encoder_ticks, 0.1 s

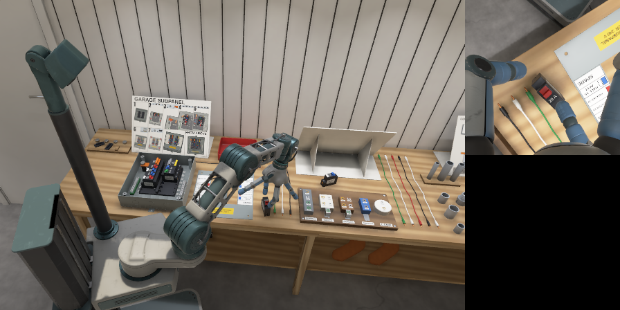R joints 15 -43 49 65 -9 83 -46, 585 169 917, -26 -12 -96, 11 98 -15, 61, tips 0 -40 157, 124 0 138, 0 40 158, -124 0 138. Torso joints 594. Base. Camera 173 -675 1939, 22 73 -65, 96 -28 1
2221,1557,2608,2785,1949,2989,1527,61,0,-40,157,124,0,138,0,40,158,-124,0,138,594,0,0,2048

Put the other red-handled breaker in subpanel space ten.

2110,1673,2673,2702,1923,3036,1562,61,0,-40,157,123,0,138,0,40,158,-124,0,138,595,0,0,2048
